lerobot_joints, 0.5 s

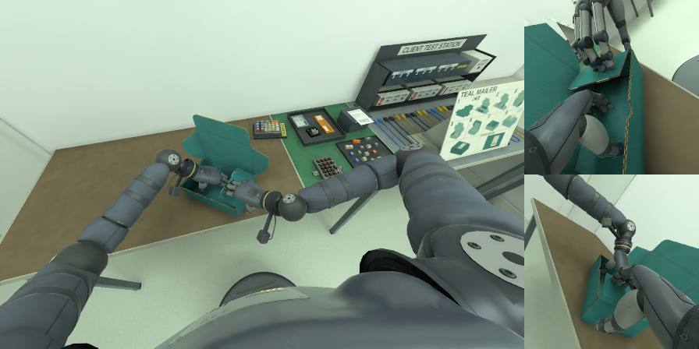R joints 61 44 -108 127 161 45 -94, 410 -8 881, 33 32 -89, 63 63 46, 80, tips 15 0 125, 21 94 126, 4 95 126, -12 95 121, -28 94 108. L joints 42 24 -50 79 77 -75 -62, 513 65 819, 1 -1 -100, 11 99 -1, 69, tips 15 -4 125, 21 -88 125, 4 -89 125, -13 -89 121, -28 -91 109. Torso joints 725. Base. Head -15 54. Camera 117 -19 1427, 57 -15 -81, -26 -97 0
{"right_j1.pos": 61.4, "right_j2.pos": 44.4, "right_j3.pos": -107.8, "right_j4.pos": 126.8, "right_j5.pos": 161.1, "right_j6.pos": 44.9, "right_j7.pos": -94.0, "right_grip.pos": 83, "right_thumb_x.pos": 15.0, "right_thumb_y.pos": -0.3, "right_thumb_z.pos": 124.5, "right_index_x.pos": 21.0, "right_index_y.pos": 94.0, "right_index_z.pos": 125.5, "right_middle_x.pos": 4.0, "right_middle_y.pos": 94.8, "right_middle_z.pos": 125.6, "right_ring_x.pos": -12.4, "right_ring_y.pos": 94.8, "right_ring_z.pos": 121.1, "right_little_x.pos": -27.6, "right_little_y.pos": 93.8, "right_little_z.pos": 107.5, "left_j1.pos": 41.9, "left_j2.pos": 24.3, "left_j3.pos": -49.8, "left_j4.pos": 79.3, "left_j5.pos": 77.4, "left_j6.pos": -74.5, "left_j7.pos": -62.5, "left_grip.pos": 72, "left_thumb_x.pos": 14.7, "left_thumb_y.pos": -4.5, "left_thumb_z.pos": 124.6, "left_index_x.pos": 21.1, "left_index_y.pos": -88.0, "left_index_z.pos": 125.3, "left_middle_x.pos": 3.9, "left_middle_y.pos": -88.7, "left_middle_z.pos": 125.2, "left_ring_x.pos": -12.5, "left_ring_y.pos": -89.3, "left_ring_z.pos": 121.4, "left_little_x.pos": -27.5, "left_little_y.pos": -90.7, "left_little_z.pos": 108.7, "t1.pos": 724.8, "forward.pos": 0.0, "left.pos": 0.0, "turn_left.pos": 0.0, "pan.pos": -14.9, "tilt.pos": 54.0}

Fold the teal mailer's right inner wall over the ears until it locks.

{"right_j1.pos": 72.5, "right_j2.pos": 47.6, "right_j3.pos": -114.6, "right_j4.pos": 120.1, "right_j5.pos": 158.0, "right_j6.pos": 20.0, "right_j7.pos": -89.6, "right_grip.pos": 83, "right_thumb_x.pos": 15.0, "right_thumb_y.pos": 0.0, "right_thumb_z.pos": 123.8, "right_index_x.pos": 21.1, "right_index_y.pos": 93.9, "right_index_z.pos": 125.0, "right_middle_x.pos": 5.0, "right_middle_y.pos": 93.8, "right_middle_z.pos": 125.7, "right_ring_x.pos": -12.4, "right_ring_y.pos": 94.9, "right_ring_z.pos": 121.1, "right_little_x.pos": -28.0, "right_little_y.pos": 95.4, "right_little_z.pos": 107.4, "left_j1.pos": 41.4, "left_j2.pos": 23.6, "left_j3.pos": -50.2, "left_j4.pos": 77.3, "left_j5.pos": 77.3, "left_j6.pos": -73.9, "left_j7.pos": -63.5, "left_grip.pos": 56, "left_thumb_x.pos": 17.7, "left_thumb_y.pos": -13.5, "left_thumb_z.pos": 124.6, "left_index_x.pos": 21.1, "left_index_y.pos": -88.9, "left_index_z.pos": 125.3, "left_middle_x.pos": 2.9, "left_middle_y.pos": -93.2, "left_middle_z.pos": 126.2, "left_ring_x.pos": -12.6, "left_ring_y.pos": -89.6, "left_ring_z.pos": 121.3, "left_little_x.pos": -27.6, "left_little_y.pos": -91.1, "left_little_z.pos": 108.9, "t1.pos": 722.8, "forward.pos": 0.1, "left.pos": 0.0, "turn_left.pos": 0.0, "pan.pos": -14.9, "tilt.pos": 54.0}
